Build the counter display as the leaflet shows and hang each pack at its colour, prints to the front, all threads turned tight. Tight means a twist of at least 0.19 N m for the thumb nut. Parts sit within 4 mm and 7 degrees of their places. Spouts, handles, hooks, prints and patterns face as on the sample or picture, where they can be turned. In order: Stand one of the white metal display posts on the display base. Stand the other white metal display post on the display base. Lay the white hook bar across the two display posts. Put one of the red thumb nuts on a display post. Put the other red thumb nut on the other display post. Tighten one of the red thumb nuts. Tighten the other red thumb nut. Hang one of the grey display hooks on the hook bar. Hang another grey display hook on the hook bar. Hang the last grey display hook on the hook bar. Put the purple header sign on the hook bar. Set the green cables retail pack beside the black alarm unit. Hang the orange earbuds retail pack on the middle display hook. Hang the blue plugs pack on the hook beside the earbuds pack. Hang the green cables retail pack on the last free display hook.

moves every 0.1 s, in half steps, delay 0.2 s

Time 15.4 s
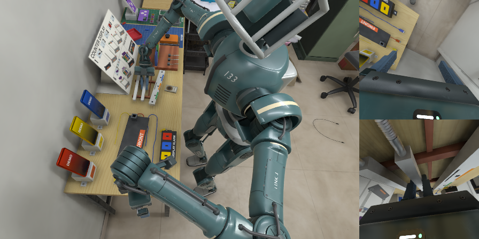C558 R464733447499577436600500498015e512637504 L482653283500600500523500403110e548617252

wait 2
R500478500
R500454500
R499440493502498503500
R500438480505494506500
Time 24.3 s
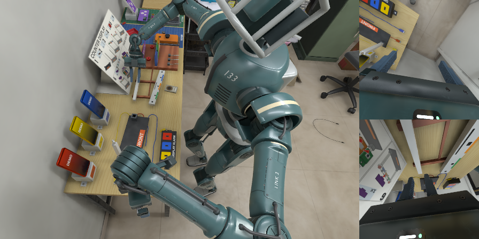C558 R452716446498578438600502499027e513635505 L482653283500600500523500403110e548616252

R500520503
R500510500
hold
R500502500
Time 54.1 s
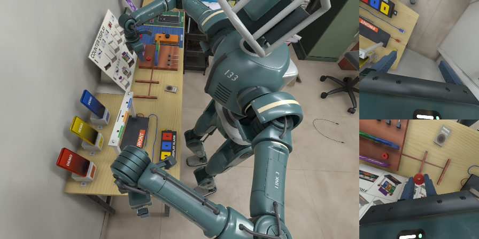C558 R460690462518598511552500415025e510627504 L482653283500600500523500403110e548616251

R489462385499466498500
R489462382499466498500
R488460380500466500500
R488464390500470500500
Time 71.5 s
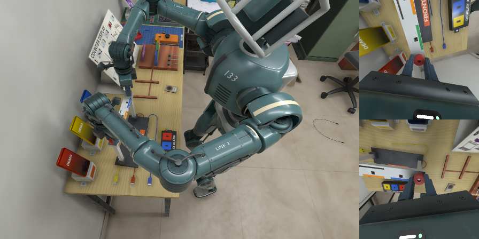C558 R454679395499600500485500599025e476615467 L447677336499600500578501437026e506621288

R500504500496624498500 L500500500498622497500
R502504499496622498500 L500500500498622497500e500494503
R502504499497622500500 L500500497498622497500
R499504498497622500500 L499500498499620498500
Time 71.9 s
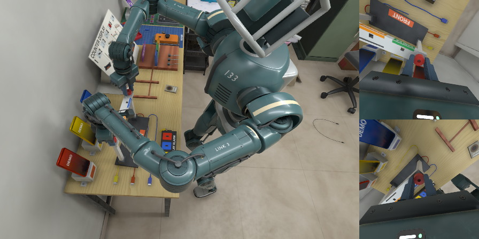C558 R454679395499600500569500572025e476614466 L447677337499600501499501400025e505623288

R499504498497624500500e500492497 L499500498499622498500
R499504498497624500500 L499500498499622498500
R499504498497622500500 L500500500499622498500e500498500
R498504501497624500500 L500500500499624498500
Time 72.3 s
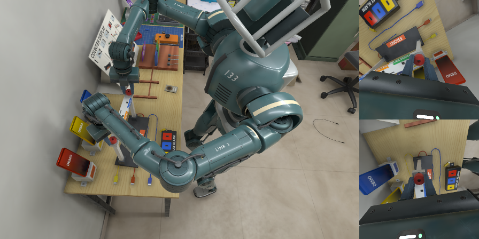C558 R455679395499600500598501481025e476612466 L447677336500600501416500446025e505623288

R500504500499620498500 L500500500499620498500
R500504500499622498500e502502499 L500500500499622498500e498498501
R500504500499620498500 L500500500500620497500
R500504500499622498500 L500500500500620497500
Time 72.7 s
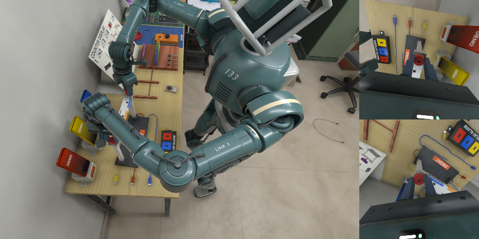C558 R454679395499600500545501411024e477611466 L447677336499600500406499534025e505623288

R500504500499622498500e500490497 L500500500500622497500e498498501
R500504500497622500500 L500500500499624496500
R502504499497622500500 L500500500499624496500
R500504497497622500500 L500500500499618498500
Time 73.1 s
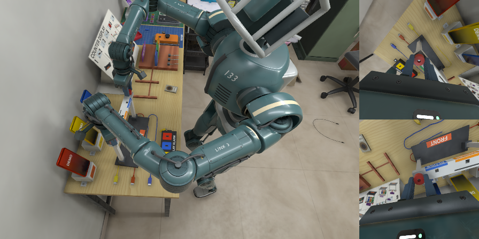C558 R454679395499600501459500409024e477610466 L447677336499600500467499595025e505623288

R499504498497622500500e500490497 L502500499499606498500e501496502
R499504498497614500500 L502500499499584498500
R499504498497586500500 L499500498499550498500
R499504498497554500500
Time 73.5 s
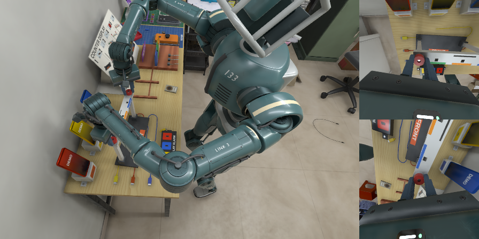C558 R454679395499600501407500464024e477608465 L447677336499600501536500593025e506623288

R499504498498526501500 L500500500
R499504498498508501500
hold
hold
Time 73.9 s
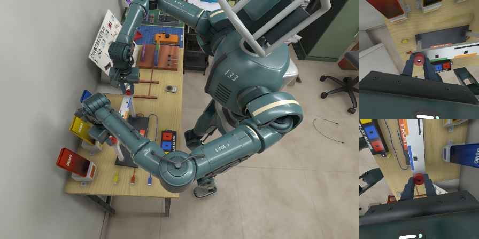C558 R455679395499600501400499498024e477608465 L447677336500600501549500587025e505623288

R498504501498498501511 L499500498499500498511
hold
hold
R500500500498500501500
R502500499498486501500 L501500502498486501500
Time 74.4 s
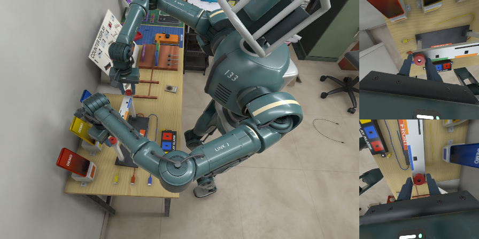C558 R454679395499600500400499498035e477608465 L447677336500600500549500587036e505623288

R499500498500462500500 L500500500498462501500
R499500498500432500500 L500500500501432502500
R500498500501404502500e500506503 L500502500501404502500e502496499
R501498502501386502500 L500502500500386503500
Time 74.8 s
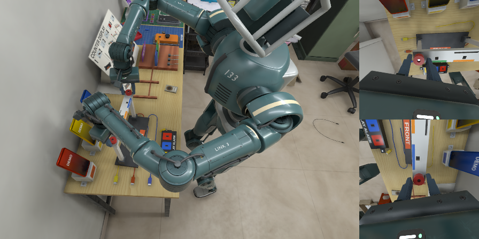C558 R454680395499600500404499471035e477609465 L447677336500600500523500597036e505623288

R500500500501380502500e500502500 L500498500500380503500
R500500500501378502500 L500500500501378502500
R499498498501378502500e500500500 L500500500501380502500e500496500
R500500500501380502500 L500500500498380501500
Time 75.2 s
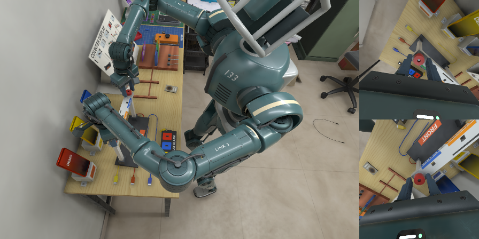C558 R454679395499600500461499408035e477610466 L447677336499600500441499581036e505623288

R500500500501380502500 L500500500498378501500
R500500500501380502500 L500500500500378503500e500500500
R500500500501380502500 L500500500500380503500
R500500500501378502500e501506504 L500500500501380502500e500496500
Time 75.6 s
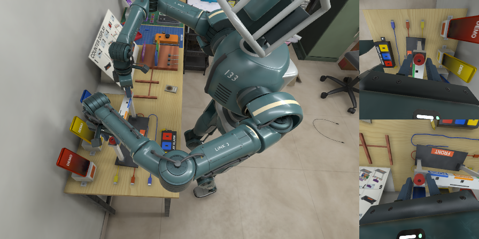C558 R454679395499600500547500412035e477611466 L447677336500600500400500504036e505623288

R500500500501378502500 L500500500501378502500
R500498500501378502500 L500500500500378503500
R500500500503378500500 L500500500500378503500e500498500
R500500500501378502500 L500500500501378502500
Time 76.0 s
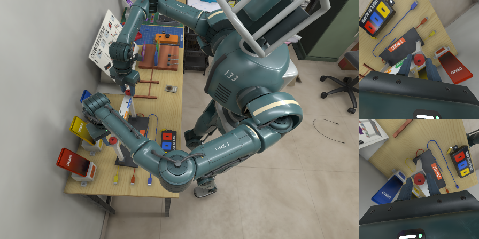C558 R454679395499600500598501481035e477613466 L447677336500600500434500425036e505623288

R500500500501378502500 L500498500501376502500
R501500502501380502500e500502500 L500500500500380503500e500496503
R500500500501378502500 L500500500498378501500
R500498500501376502500 L500500500501376502500
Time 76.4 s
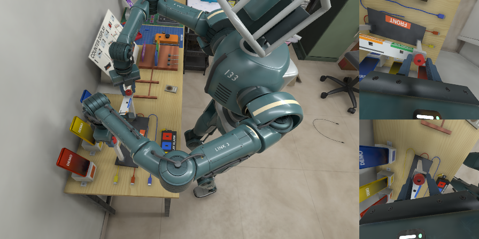C558 R454679395499600500583501556035e476614467 L447677336500600500506500400036e505623288

R500500500503378500500e499502498 L500502500501380502500e502496499
R500500500503378500500 L500500500500378503500
R500500500501378502500 L500498500500378503500
R498500501500386500500 L500500500500386503500
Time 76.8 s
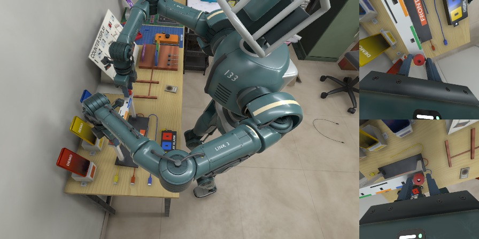C558 R454679395499600500497500600035e476615466 L447677336500600500588500452036e505621288

R500500500503400500500e499500498 L500502500500400500500e501496502
R500500500501428502500 L500502500500428500500
R502500499500462500500 L500500500500462500500
R500500500500488500464 L500500500500488500464
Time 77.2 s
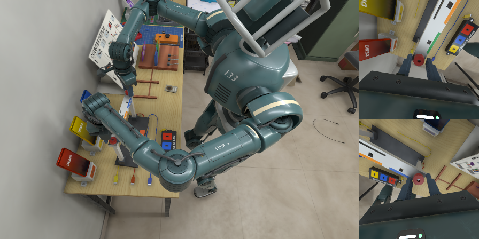C558 R454679395499600500431499573035e476615467 L447677336500600500598500522036e505621288

hold
L500500500
hold
hold
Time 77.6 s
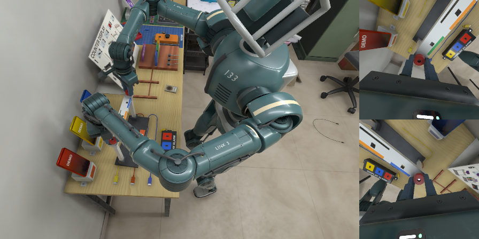C558 R454679395499600500428499569025e476616467 L447677336500600500596500527025e505621288

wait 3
R500500500500524500500 L500500500500524500500
R500500500499554498500 L500500500500554500500
R500500500499586498500 L500500500500584500500
R500500500499608498500e500494500 L500500500500608497500e503498500
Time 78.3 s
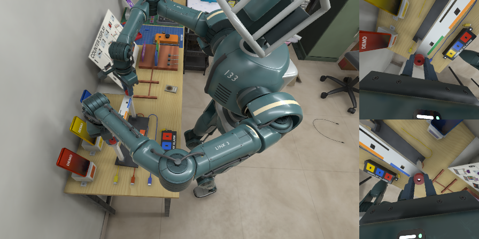C558 R454679395499600500437499577024e476616467 L447677336500600500599500515025e505622288

R500500500497618500500 L500500500500618497500
R500500500497622500500 L500500500500622497500
R502500499497622500500e500492497 L502500499500622497500
R500500497497620500500 L502500499499620496500
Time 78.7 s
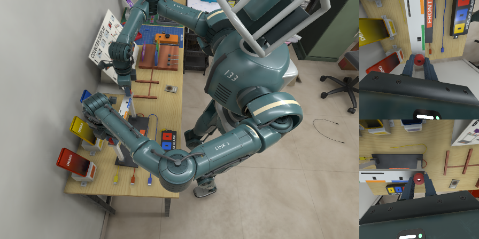C558 R454679395499600501511499599024e476615466 L447677336499600500580501441025e505622288

R499500498497622500500 L502500499499624496500e498494504
R499500498497622500500 L502500499498622497500
R499500498496622501500 L502500499498620497500
R499500498496622501500e502492503 L502500499498622497500
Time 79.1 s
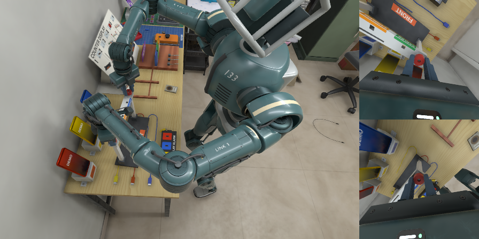C558 R454679395500600501584500554024e476614466 L447677336499600501503501400025e506622288

R499500498496622501500 L500500500498624497500
R499500498498622501500 L500500500498622497500
R500500500498624501500 L500500500498622497500e500494503
R500500500498622501500 L502500499499622498500
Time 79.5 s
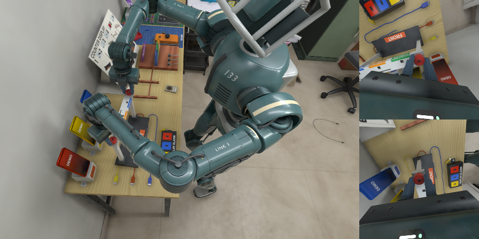C558 R454679395500600500598500480024e476612466 L447677336499600501432500426025e506623288

R500500500498622501500e502490499 L502500499499622498500
R499500498497622500500 L499500498498622497500
R499500498497622500500 L499500498498624497500
R500500500497622500500 L500500500498622497500e498498504
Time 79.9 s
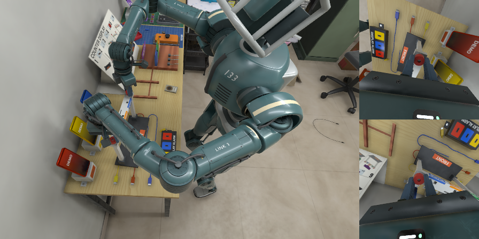C558 R454679395499600500534501406024e477611466 L447677336499600501402499518025e506623288

R500500500497622500500 L502500499499620498500
R499500498497622500500e502488499 L502500499499622498500
R499500498497622500500 L502500499498622497500
R500500497497620500500 L502500499498620497500e496496505
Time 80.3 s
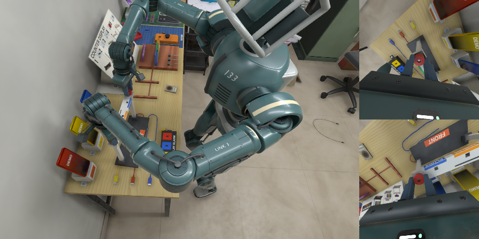C558 R454679396499600500448500415024e477609465 L447677337499600501453499588025e506623288

R500500497498606501500 L500500497498606497500
R499500498498590501500 L500500497499590498500
R499500498497554500500 L500500497497554500500
R499500498497522502500 L500500500497522500500
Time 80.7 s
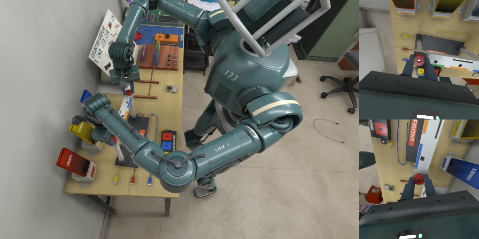C558 R455679395499600501402500481024e477608465 L447677336500600501533499594025e506624288

hold
R497500500498500501500
R497500500
hold
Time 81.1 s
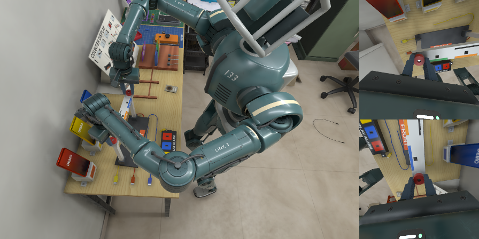C558 R455679395499600501400499498024e477608465 L447677337500600501549499587025e505624288

R500500500498500501511 L500500497497500500511
hold
hold
L500500503500500500500
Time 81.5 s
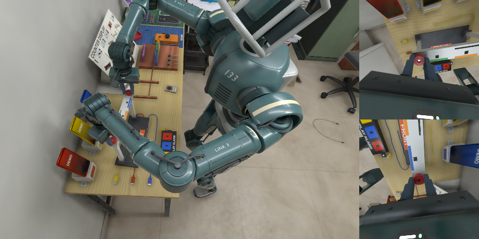C558 R454679395500600500400500497030e477608465 L447677336500600500549500587027e505624288

R500500500500496500500 L500500500500496500500
R500500500501476502500 L500500500500474500500
R500500500501448502500e500502500 L500500500500448500500e500494500
R500500500500416500500 L500500500500418503500
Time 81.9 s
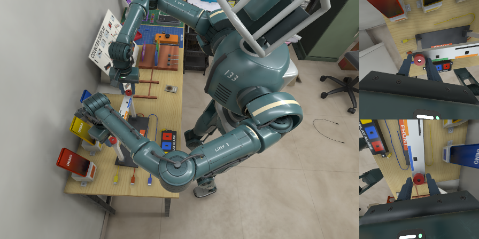C558 R454679395499600500400499494035e477608465 L447677336500600500546500589036e505624288

R500500500500394500500 L500500500500394503500
R500500500501380502500e500504503 L500500500500380503500e501498502
R500500500501380502500 L500500500501380502500
R502500499501378502500 L500498500500378503500
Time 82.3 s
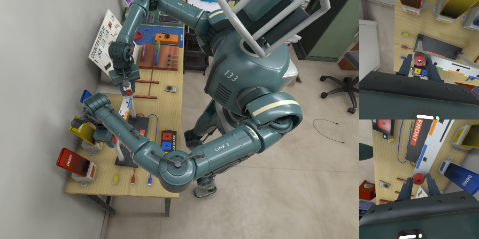C558 R454679395499600500424499435035e477609466 L447677336500600500482500598036e505623288

R500500500501378502500e500508503 L500500500500378503500e500498500
R500500500501378502500 L501500502501378502500
R500500500501380502500 L500500500501378502500
R500500500501378502500e500502500 L500500500498378501500e498496501
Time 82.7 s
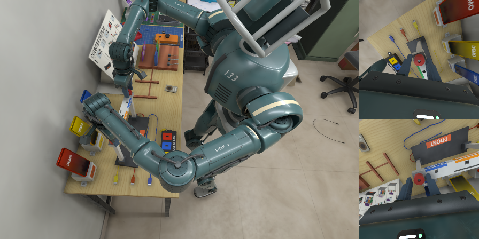C558 R454679395499600500504500400035e477611466 L447677336499600500412500548036e506623288

R500500500501380502500 L500500500498380501500
R500500500501378502500 L498498501500378503500
R500500500501378502500 L500500500501378502500e500498500
R500500500501378502500 L500500500501378502500
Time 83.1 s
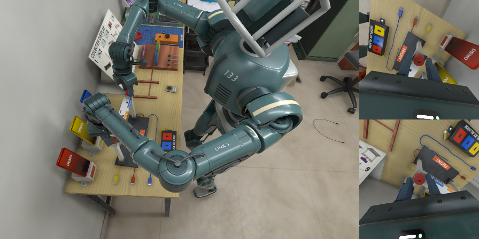C558 R454679395499600500580501440035e477612466 L447677336500600500408500461036e505623288

R500500500501378502500 L500500500500378503500
R500500500503378500500e500502500 L500500500500378503500e499498498
R498500501503380500500 L500500500500380503500
R500500500500380500500 L500500500501380502500
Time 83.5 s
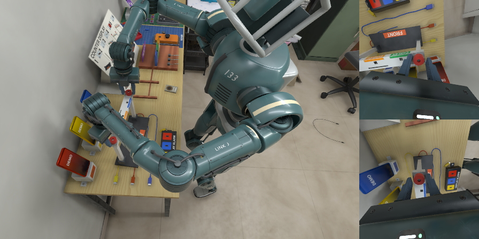C558 R454679395498600500599502515035e476614467 L447677336500600500463500407036e505623288

R500502500500378500500e500506500 L500500500501378502500e499496498
R500500500501378502500 L500500500500378503500
R500498500501378502500 L500500500500378503500
R500500500501380502500e500502500 L500502500501380502500e500498500
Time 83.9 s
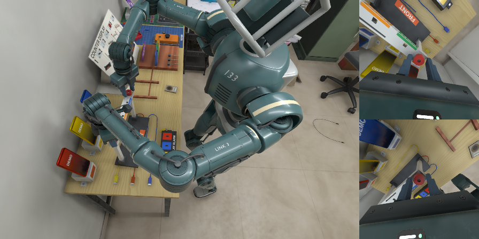C558 R454679395499600500540501592035e476615467 L447677336500600500559500419036e505622288

R500502500501382502500 L499500498501380502500
R500500500501390502500 L500498500498390501500
R501500502503408500500 L502500499500410500500
R500500500501446502500 L500502500500446500500
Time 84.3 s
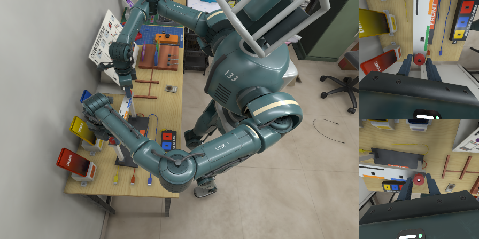C558 R454679395499600500455500589035e476616467 L447677336500600500600501494036e505622288

R499500498500478500464 L500502500500478500464
hold
hold
R500500500500500500500 L500500500500500500500
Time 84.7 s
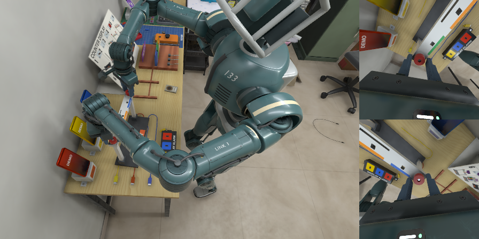C558 R454679395499600500428499569029e476616467 L447677336500600500596500527031e505622288

hold
hold
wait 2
R500500500500524500500 L500500500500524500500
R500500500500554500500e500492500 L500500500500554500500e501494502
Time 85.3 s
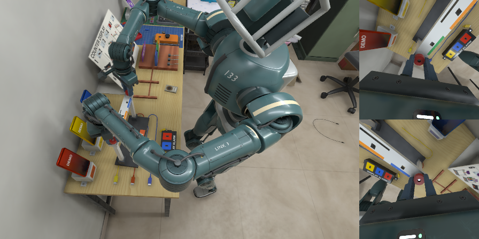C558 R454679395499600500428499569024e476616467 L447677336500600500596500527025e505622288

R500500500500584500500 L500500500500584500500
R500500500499608498500 L500500500502606499500
R500500500499618498500 L500500500500618497500
R500500500497622500500e501492502 L500500500500622497500e500496503
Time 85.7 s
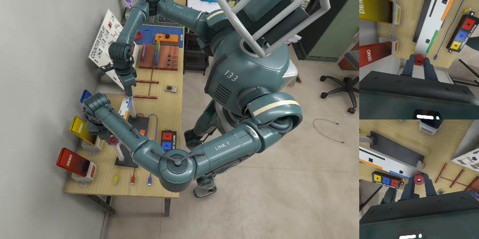C558 R454679395499600501466499594024e476615466 L447677336500600500598500481025e505622288

R502500499497622500500 L500500500500622497500
R502500499497622500500 L502500499500622497500
R499500498497622500500 L502500499499622496500
R499500498496624501500e502494503 L502500499498624497500e497498502
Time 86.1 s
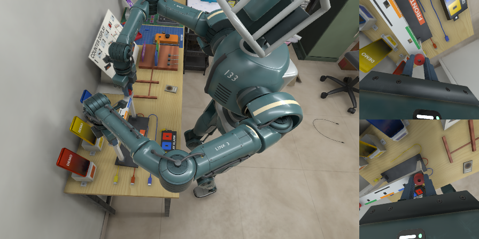C558 R454679395499600501543499590024e476614466 L447677336499600500556501417025e505622288

R499500498496620501500 L502500499498620497500
R499500498496620501500 L502500499498620497500
R499500498496624501500 L502500499498622497500e496496505
R499500498498622501500e502488499 L500500500498622497500
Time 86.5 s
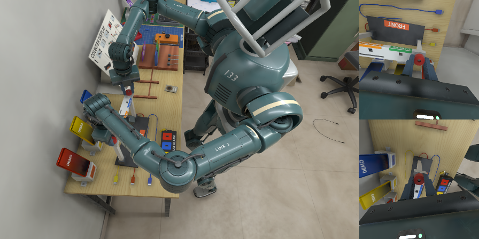C558 R454679395500600501599500512024e476613466 L447677336499600501460500408025e506623288

R499500498498620501500 L500500500498622497500
R499500498498620501500 L500500497498620497500
R500500500498620501500 L500500497498620497500
R500500500497622500500 L502500499499624498500
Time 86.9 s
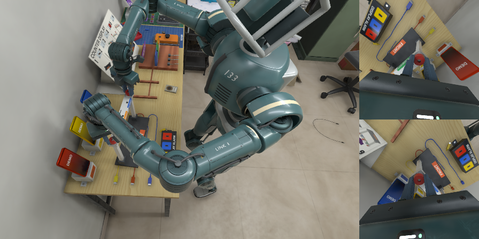C558 R454679395500600501572501430024e476612466 L447678337499600501404500474025e505623288

R500500500497624500500e503490500 L500500500499624498500e497496500
R499500498498624501500 L500500500498622497500
R499500498498620501500 L500500500498620497500
R499500498497622500500 L502500499498622497500
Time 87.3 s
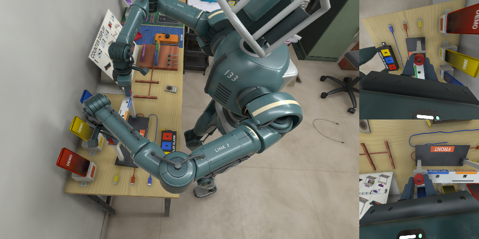C558 R454679395500600501490501401024e477610465 L447678336499600501419499559025e505623288

R499500498497622500500 L502500499498622497500e502498499
R499500498498618501500 L500500497498618497500
R499500498497608502500 L500500497498608497500
R499500498497590502500e504500505 L500500497499590498500e500496503
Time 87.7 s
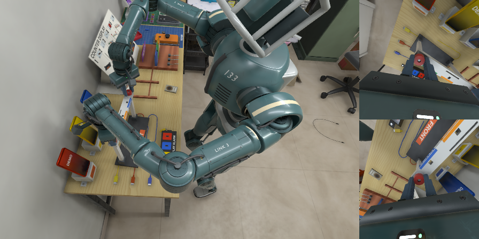C558 R454679395500600501422501437024e477609465 L447678337499600501485499599025e506624288

R499500498498556501500 L500500500497556500500
R499500498498522501500 L500500500497522500500
hold
hold
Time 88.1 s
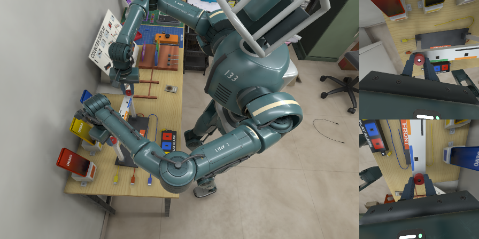C558 R454679395500600501400500497024e477609465 L447678337499600501548500588025e505623288

R500500500498500501511 L500500497497500500511
hold
hold
hold
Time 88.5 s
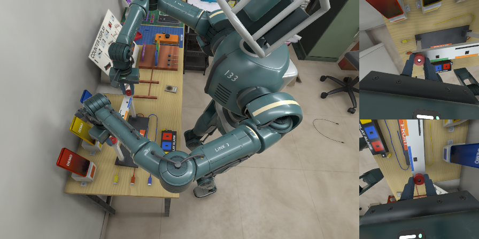C558 R454679395500600500400500498034e477609465 L447678336500600500549500587034e505623288

R500500500500496500500 L498498501500496500500
R500500500500476500500e501494502 L500500500500474500500
R500500500501448502500 L500500500501448502500
R500500500501416502500 L500500500501418502500
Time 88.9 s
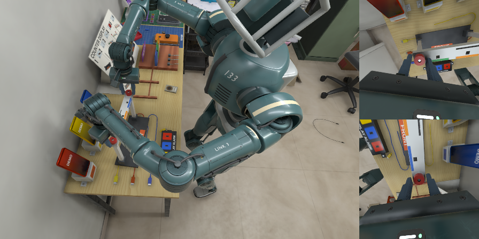C558 R454679395499600500400499495035e477608465 L447677336500600500546500589036e505623288

R500502500501392502500 L500500500501392502500
R498500501501382502500e500508503 L500500500498382501500e498496501
R500500500501378502500 L500500500498378501500
R500500500501378502500 L501500502500378503500
